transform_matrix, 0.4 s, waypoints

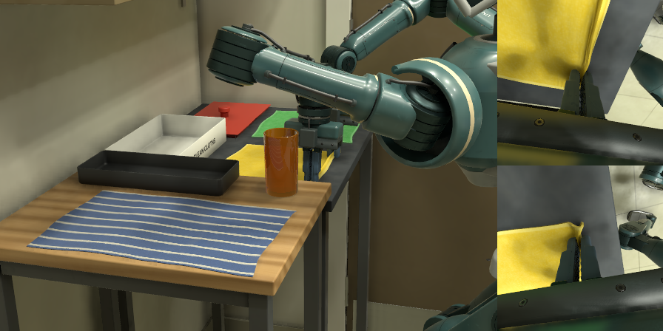R 414 -2 14, 4 2 -100, -91 -42 -4, 5. L 332 169 14, -2 9 -100, -91 -41 -2, 4. Base. Camera -605 1241 547, 68 -65 -33, -70 -72 -3
right matrix: 0.417 -0.908 0.039 0.414 -0.909 -0.417 0.017 -0.002 0.001 -0.042 -0.999 0.014; gripper: 0.005
left matrix: 0.413 -0.910 -0.021 0.332 -0.906 -0.413 0.090 0.169 -0.091 -0.019 -0.996 0.014; gripper: 0.004
base: 0.000 0.000 0.000

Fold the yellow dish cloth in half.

right matrix: 0.417 -0.908 0.035 0.420 -0.909 -0.417 0.014 0.000 0.001 -0.037 -0.999 0.010; gripper: 0.000
left matrix: 0.416 -0.909 -0.024 0.337 -0.904 -0.416 0.093 0.172 -0.094 -0.017 -0.995 0.011; gripper: 0.005
